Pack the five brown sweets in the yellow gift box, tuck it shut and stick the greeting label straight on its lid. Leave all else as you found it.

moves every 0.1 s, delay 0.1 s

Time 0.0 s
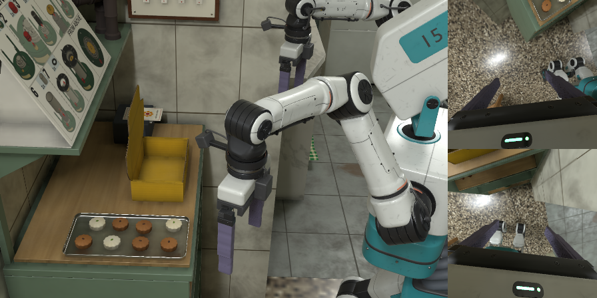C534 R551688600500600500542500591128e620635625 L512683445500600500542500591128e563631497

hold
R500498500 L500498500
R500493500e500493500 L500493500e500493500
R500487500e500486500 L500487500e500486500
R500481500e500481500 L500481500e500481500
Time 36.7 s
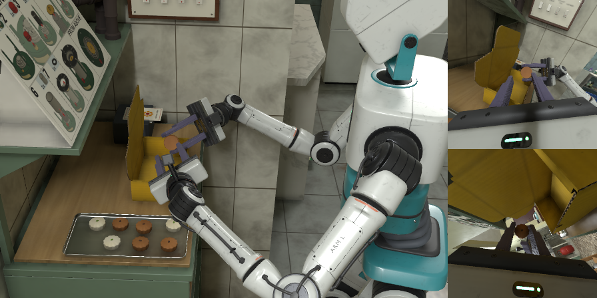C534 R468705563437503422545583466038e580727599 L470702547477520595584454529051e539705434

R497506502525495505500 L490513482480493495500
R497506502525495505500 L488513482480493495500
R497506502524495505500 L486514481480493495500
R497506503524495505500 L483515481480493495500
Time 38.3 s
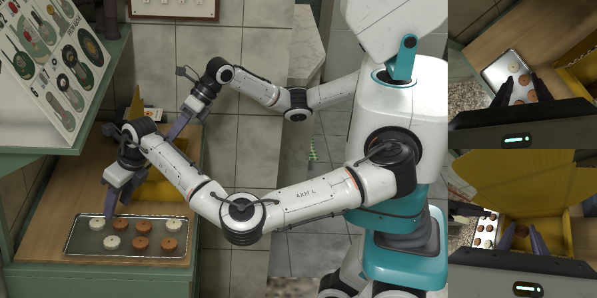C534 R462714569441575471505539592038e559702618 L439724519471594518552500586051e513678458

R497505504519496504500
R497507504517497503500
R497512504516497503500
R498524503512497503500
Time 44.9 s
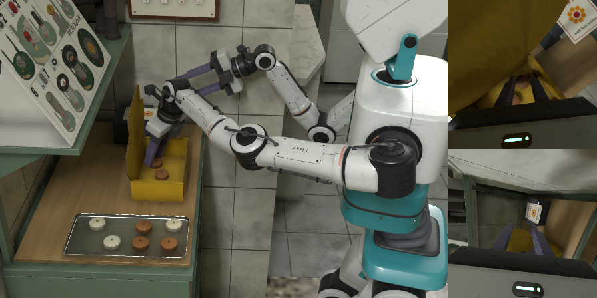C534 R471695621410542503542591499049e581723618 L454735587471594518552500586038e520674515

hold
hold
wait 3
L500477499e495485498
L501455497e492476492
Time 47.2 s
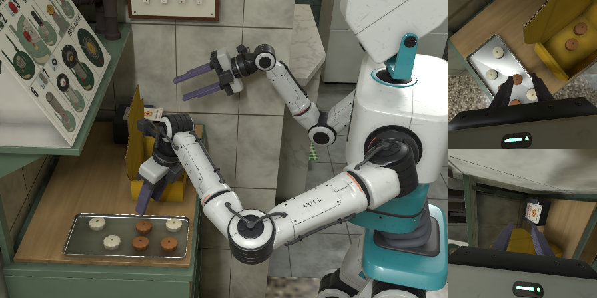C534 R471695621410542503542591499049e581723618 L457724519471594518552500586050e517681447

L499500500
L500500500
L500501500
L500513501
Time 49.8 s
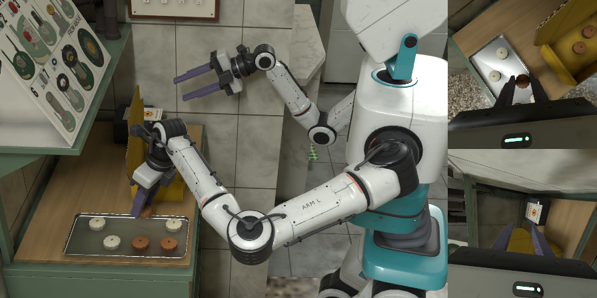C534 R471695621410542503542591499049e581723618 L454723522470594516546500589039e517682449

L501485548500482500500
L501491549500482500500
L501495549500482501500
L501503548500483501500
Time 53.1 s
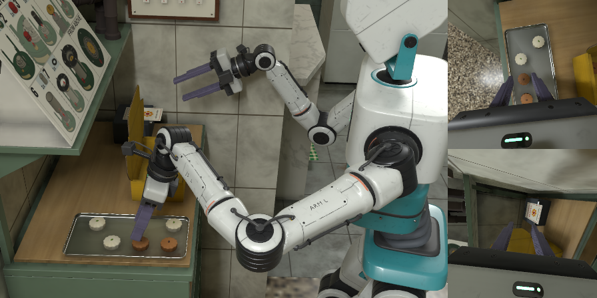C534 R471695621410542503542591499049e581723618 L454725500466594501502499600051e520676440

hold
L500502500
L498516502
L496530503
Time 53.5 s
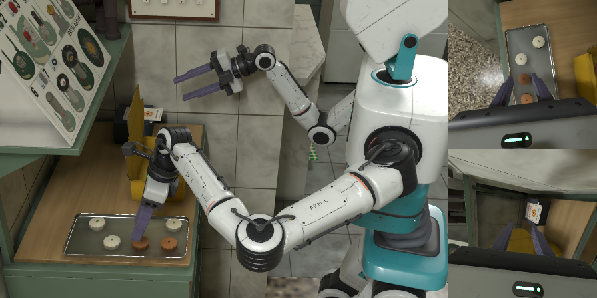C534 R471695621410542503542591499049e581723618 L454725501466594501502500600051e520676440

L497525502
L499512501
hold
hold
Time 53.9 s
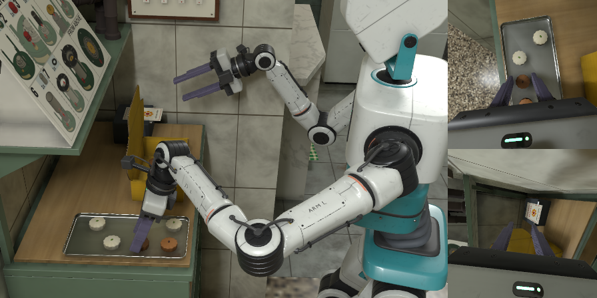C534 R471695621410542503542591499049e581723618 L453734501466594501502500600051e520680441

L500500500500500500484
hold
hold
hold
hold
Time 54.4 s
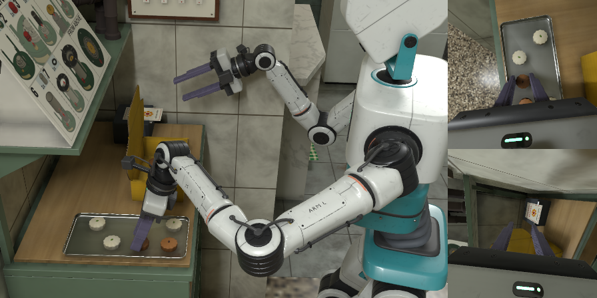C534 R471695621410542503542591499049e581723618 L453734501466594501502500600039e520680441

hold
L500497500500500500495
L500484500
L500473500
L500480500
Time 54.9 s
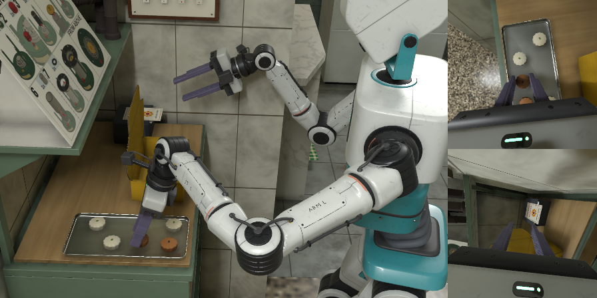C534 R471695621410543503542591499049e581723618 L453730501466594501502500600038e520679441

L500493500
hold
hold
L504489517500502500500e494495510
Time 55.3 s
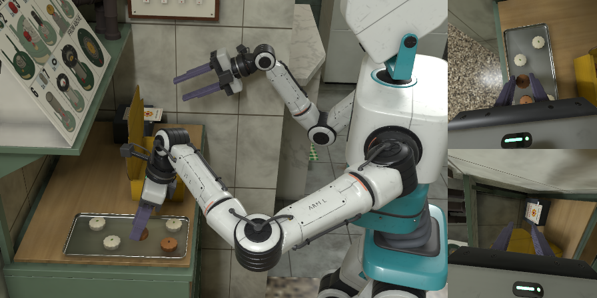C534 R471695621410542503542591499049e581723618 L453726501466594501502500600038e519677441

L507480534500503500500e488491522
L509481543500504500500e486492530
L510487547500504500500e487494534
L510489548500505500500
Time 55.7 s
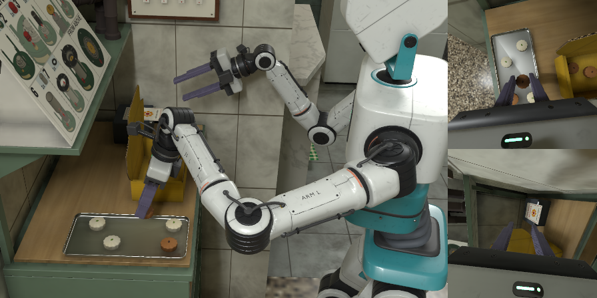C534 R471695621410542503542591499049e581723618 L456720514466594502506500600038e515674449

L510490548500505500500
L510491549501505501500
L510493549501504501500
L509495550500504500500
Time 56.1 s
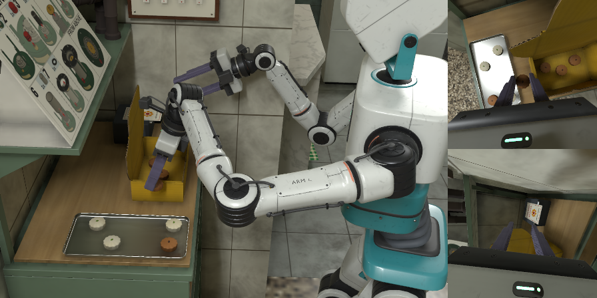C534 R471695621410543503543591499049e581723618 L460715538466594505514500599038e510672465

L509498550500505500500
L509500550501505501500
L509499550501505501500e504491541
L508499550500505500500
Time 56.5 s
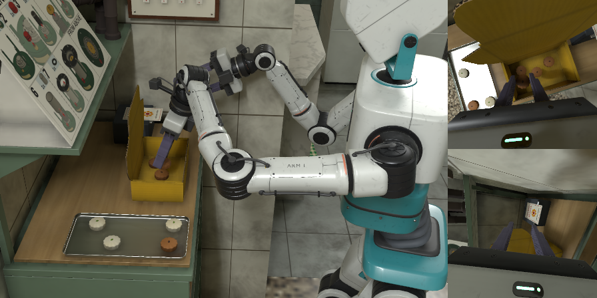C534 R471695621410543503543590499049e581723618 L463715560467594507521500598038e509671484

L508501549501504500500
L508511544501504501500
L507522537501504501500
L504536522
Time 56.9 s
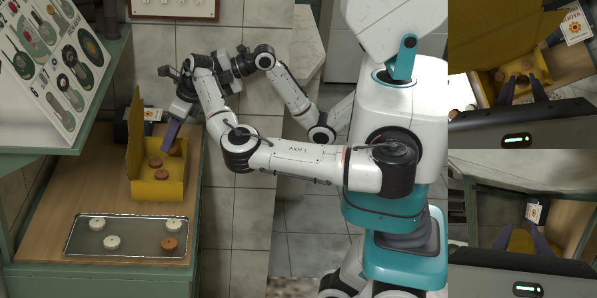C534 R471695621410543503543591499049e581723618 L466718581467594509527500596038e513668504

L501544508
L499535501
L500520499
L500509499
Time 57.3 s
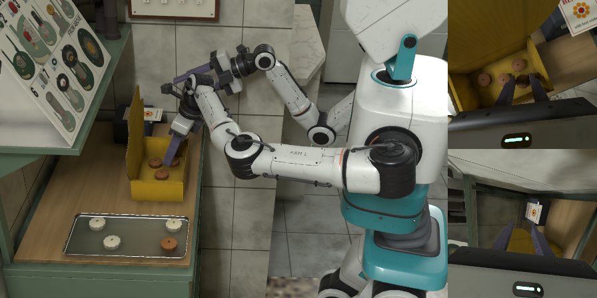C534 R471695621410543503543590499049e581723618 L467733585467594510528500596038e516675508

L500504500499500500510
L500501500499500500509
hold
hold
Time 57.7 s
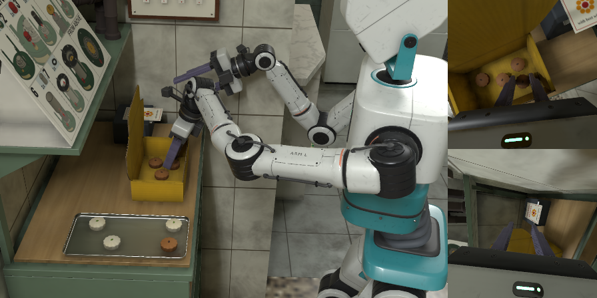C534 R471695621410542503542591499049e581723618 L467735585467594509528500596038e517676509

hold
hold
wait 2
L500479500
L500459497e495479496
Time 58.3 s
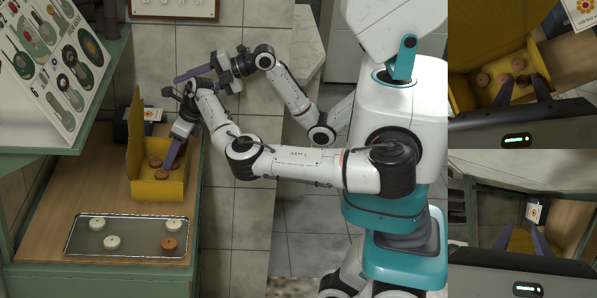C534 R471695621410542503542591499049e581723618 L467735585467594509528500596047e517676509

L501459485500501500500e489479484
L500471471500503500500
L500485460500504499500
L501496454500504499500
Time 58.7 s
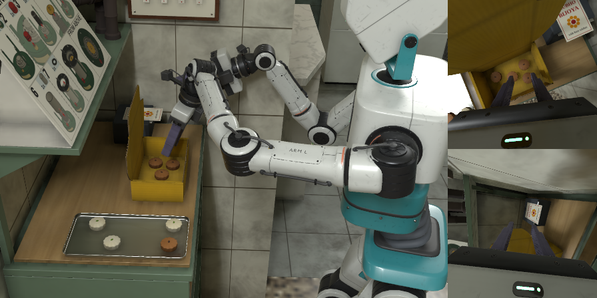C534 R471695621410542503542591499049e581724618 L467719578467594510530500595047e513670501

L501503451500504500500
L501504450499505499500
L501503450499505499500
L501503450500504499500
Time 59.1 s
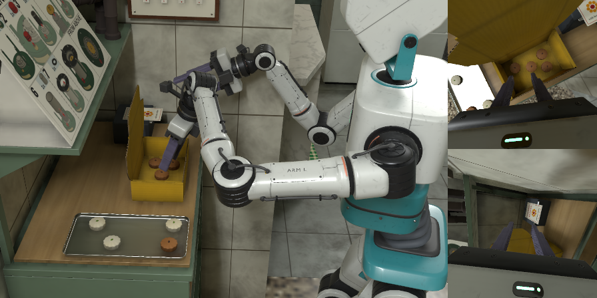C534 R471695621409542503542591499049e581723618 L468718557467594513536500593047e509673479

L501504450500504499500e506502450
L502506451499505499503
L502508451499505499500
L502509452499504499500
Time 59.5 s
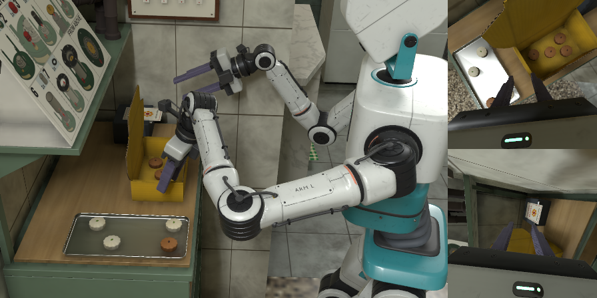C534 R471695621409542503542591499049e581723618 L469719535469594515543500590047e513675456

L502509452500504500500
L501509452500504500500
L502509451499504499500
L502508455499504499500
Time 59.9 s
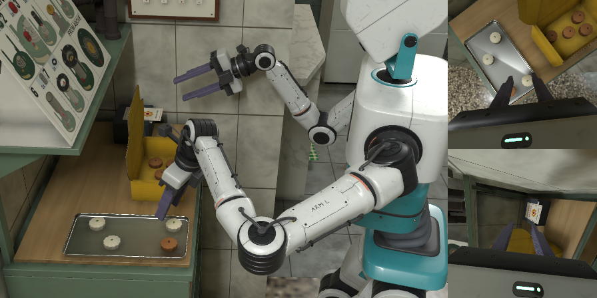C534 R471695621409542503542591499049e582723618 L470723514470594517549500587050e522676436

L501505473
L500502491500501500500
hold
hold
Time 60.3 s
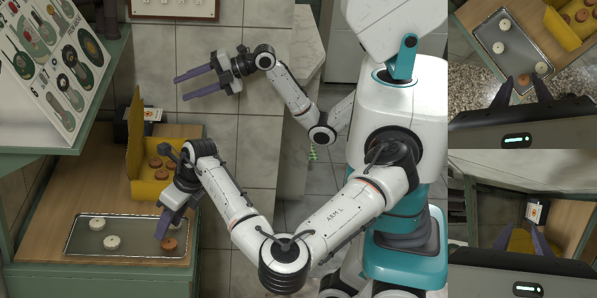C534 R471695621410542503542591499049e582723618 L471725502471594518552500585050e529675426

L500516501
L500530501
L500526501
L500512500
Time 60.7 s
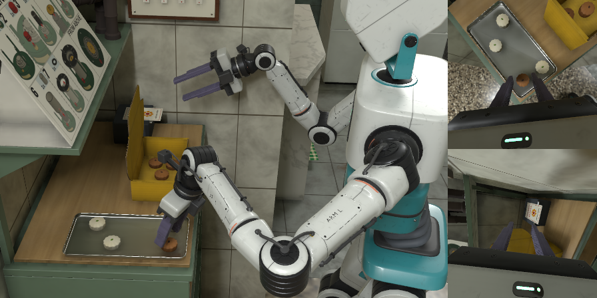C534 R471695621410543503542591499049e581723618 L471732502471594518552500585050e530678426

L500504500
hold
hold
L500500500500500500485
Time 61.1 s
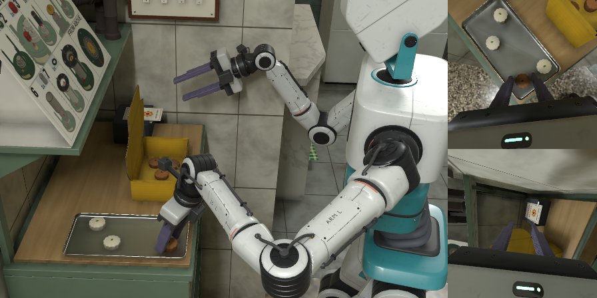C534 R471695621410542503542591499049e581723618 L471735502471594518552500585050e530679426

hold
hold
hold
L501497500e499495499
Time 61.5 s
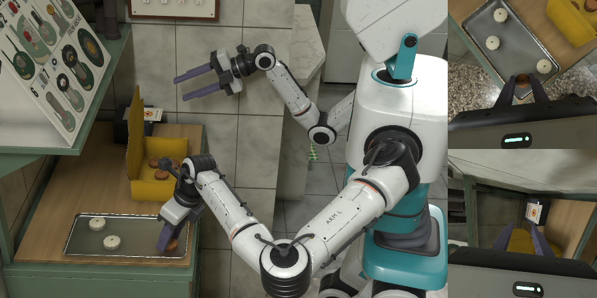C534 R471695621410542503542591499049e581723618 L471735502471594518552500585039e530679426

L501484500500500500495
L500473500
L500480500
L500493500
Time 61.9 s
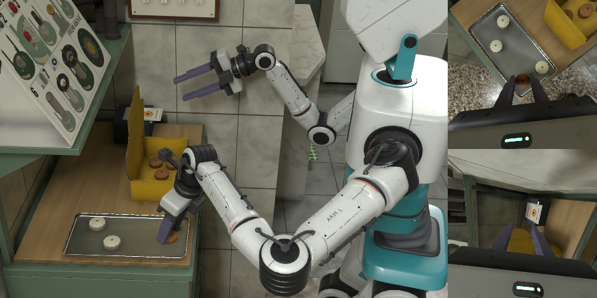C534 R471695621410542503542591499049e581723618 L471728502471594518552500585038e530676426

hold
hold
L499490516500498500500
L498482532500496500500
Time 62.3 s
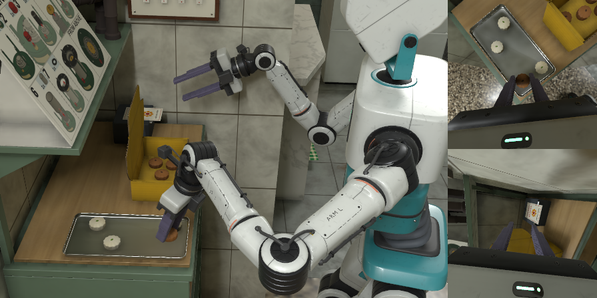C534 R471695621410542503542591499049e581723618 L471727502471594518552500586038e529675426

L497484542500494500500
L497490545500494500500
L496493547500494501500
L496493547500494501500
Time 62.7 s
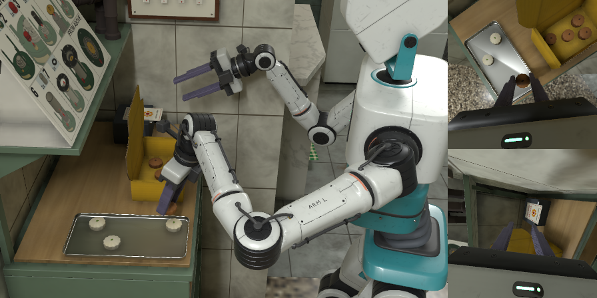C534 R471695621410543503543590499049e581723618 L470721521470594515544500590038e519676441

L498493547500494500500e484494547
L498493546501494500500
L497493546501494501500
L497495546500494501500
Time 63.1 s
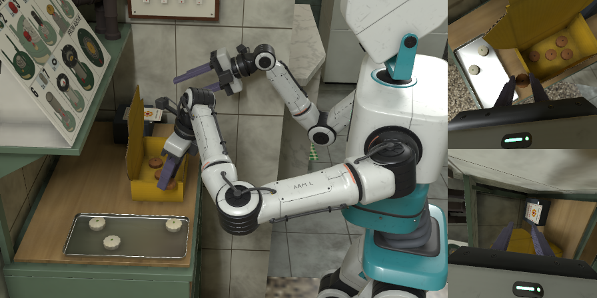C534 R471695621410543503543591499049e581723618 L468718542469594512535500594038e511674462

L498505542500495501500
L498519534501496501500
L498533519
L499541506501499500500
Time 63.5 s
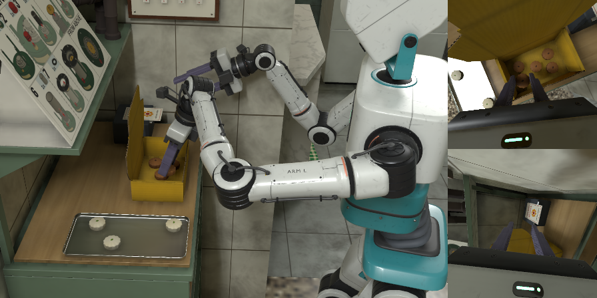C534 R471695621410543503543591499049e581723618 L466722558467594509528500596038e510674481

L500534500e503514497
L500520499
L500509500
L500505500500500500510
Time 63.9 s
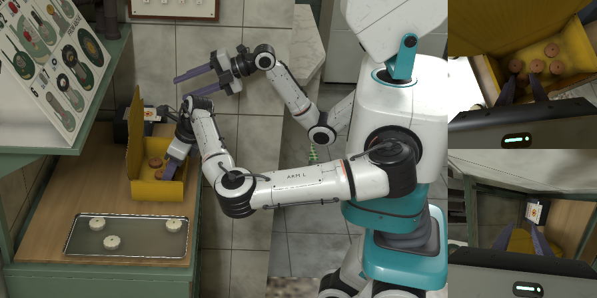C534 R471695621410542503542591499049e581723618 L466735559467594510528500596038e511680481

L500501500500500500509
hold
hold
hold
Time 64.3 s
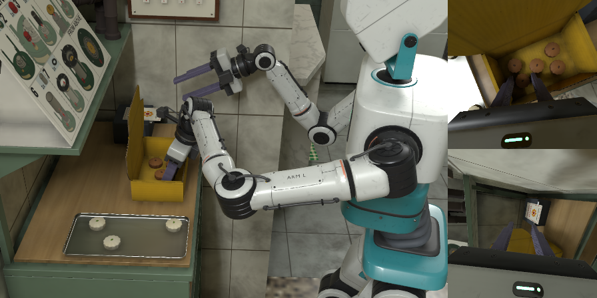C534 R471695621410542503542591499049e581723618 L466735559467594510528500596047e511681481

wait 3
R490492482499500497500 L500478500
R480483465499500495500e465480489 L500458499500501501490
R477479458500500494500e460474486 L501458495503506504500
R478481458500500493500 L502470490505511508487
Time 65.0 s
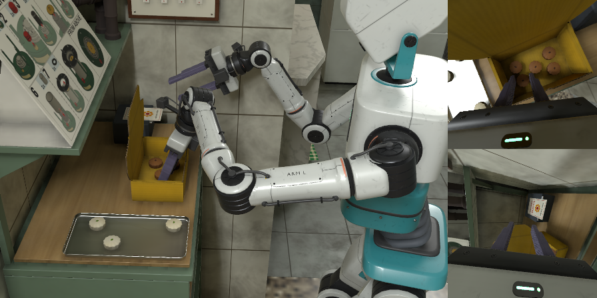C534 R467691614411546502546589499049e574719615 L466726559466594510529500596037e510677481

R478480458500500494500 L502481486507515511500
R479480458500500494500 L502491485508518512487
R479480458499500494500 L503496485508519512500
R480481461499500494500 L504497485508518513489
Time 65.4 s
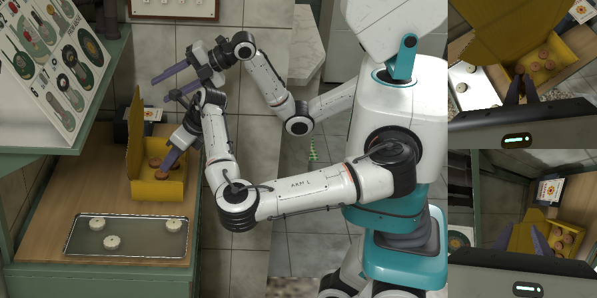C534 R458683595416555503555584499049e558706605 L467717553456586527549497587011e511677464

R488488477 L504501486509517513500
R496496492 L504504487508516511500
L503503493504510506500
L501501498
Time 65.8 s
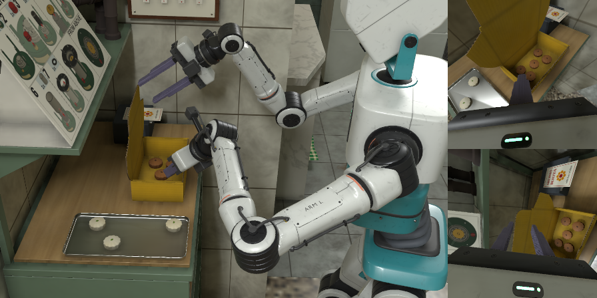C534 R453677584420559503559580498049e551696598 L469717548451574547568499573000e520682442

L500501500500500500500
hold
L500500500
R499502500 L500501500
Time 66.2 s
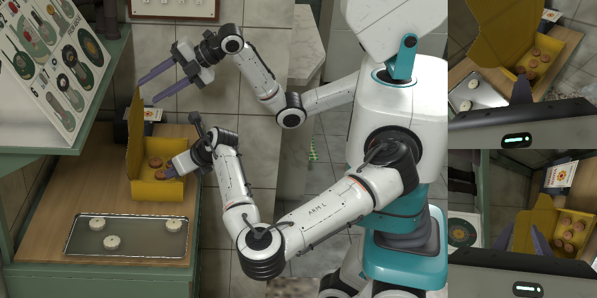C534 R453677584419559503559581498049e551697598 L469717546451571551572500569000e521682440

R491508501 L500507500e500499499
R483515501 L500514500
R479517501 L499510500
R480517501500499501500e501501503
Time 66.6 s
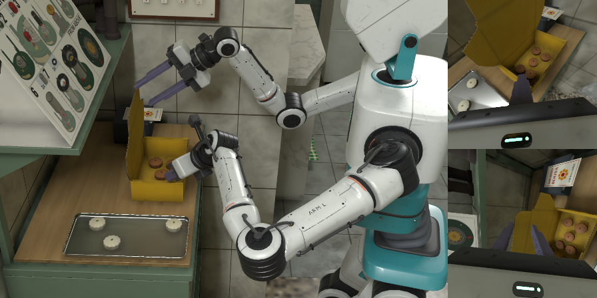C534 R449681584419559503559581498050e551697598 L469720547451571551572500569000e521682440

R487515501501500507500 L500505500
R496513501501500514500
R501511501501500517500
R502511501501500516500
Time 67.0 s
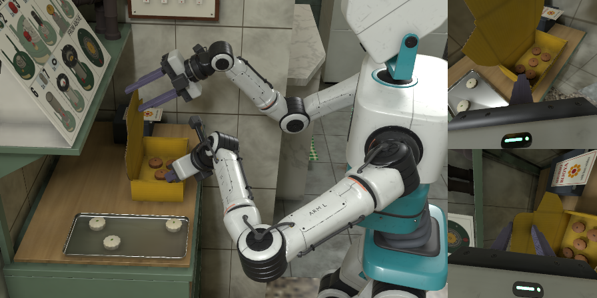C534 R443684584412547503547588499052e555703599 L469720547450570551572500569000e521683440

R502511501501500516500
R501511501500500516500
R501511501500500516500
R503512501501500514500
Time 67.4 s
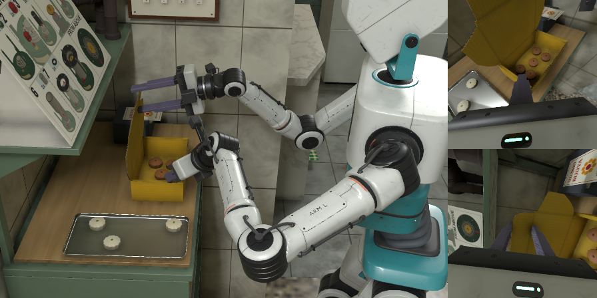C534 R445683584402519503519598500052e567717600 L469720547450570551572500569000e521683440

R509519500501500509500
R513527500500500504500e526518500
R512537500
R508535501
